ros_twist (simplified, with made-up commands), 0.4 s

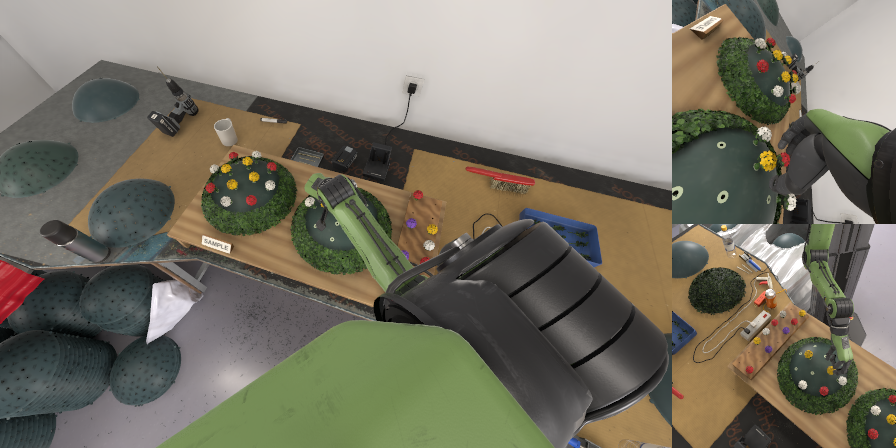R 528 -273 264, 11 -42 -90, 96 29 -1, 42, tips 15 18 125, 24 75 126, 6 75 126, -10 40 66. Head -33 60. Camera 108 -36 939, 42 -27 -87, -54 -84 0

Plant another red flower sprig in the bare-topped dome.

twist: {linear: {x: -0.204, y: -0.050, z: 0.011}, angular: {x: -0.07, y: -0.27, z: 0.10}}
gripper: {position: 0.042}
thumb: {thumb_x: 0.000, thumb_y: 0.000, thumb_z: 0.000}
index: {index_x: 0.000, index_y: 0.000, index_z: 0.000}
middle: {middle_x: 0.000, middle_y: 0.000, middle_z: 0.000}
ring: {ring_x: 0.000, ring_y: 0.000, ring_z: 0.000}
head: {pan: 0.00, tilt: 0.00}
